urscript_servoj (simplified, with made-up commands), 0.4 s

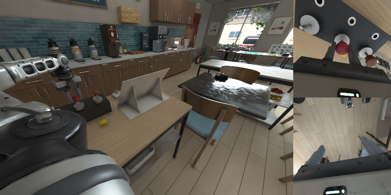R joints -6 137 42 99 -36 105 -142, 311 -259 445, 0 0 -100, 0 100 0, 110. L joints 75 122 -79 79 98 -89 -118, 114 693 174, 0 1 -100, 97 24 0, 36. Torso joints 385. Base. Head 48 32. Camera 99 64 480, 57 63 -53, 74 -67 0
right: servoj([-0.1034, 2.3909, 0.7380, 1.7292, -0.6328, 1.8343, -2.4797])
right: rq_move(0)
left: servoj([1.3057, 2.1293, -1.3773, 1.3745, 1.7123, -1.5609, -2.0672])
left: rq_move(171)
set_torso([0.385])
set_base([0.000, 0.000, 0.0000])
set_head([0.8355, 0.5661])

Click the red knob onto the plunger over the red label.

right: servoj([-0.1049, 2.3960, 0.7400, 1.7246, -0.6302, 1.8356, -2.4796])
left: servoj([1.3041, 2.1255, -1.3833, 1.3713, 1.7146, -1.5600, -2.0688])
left: rq_move(197)
set_torso([0.384])
set_base([0.000, 0.000, -0.0001])
set_head([0.8333, 0.5662])
